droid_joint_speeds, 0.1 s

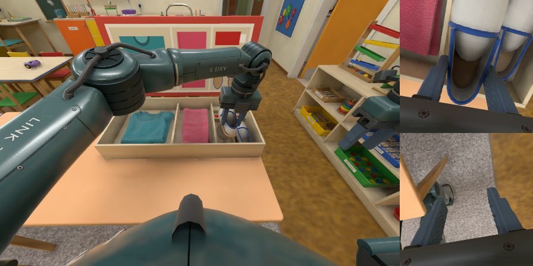R joints 98 90 -79 121 -80 106 -146, 321 -400 180, 1 1 -100, -3 -100 -1, 51. L joints 100 -17 -99 52 -81 90 -114, 484 -130 124, 8 9 -99, -3 -100 -9, 43. Torso joints 259. Base. Head -3 45. Camera 111 -4 449, 70 -4 -71, -5 -100 0

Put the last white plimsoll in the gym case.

[0.00, 0.00, 0.00, 0.00, 0.00, 0.00, 0.00, 0.53, -0.05, -0.06, -0.03, -0.12, 0.01, 0.04, -0.06, 0.65, 0.000, 0.000, 0.000, 0.00, 0.00, 0.00]
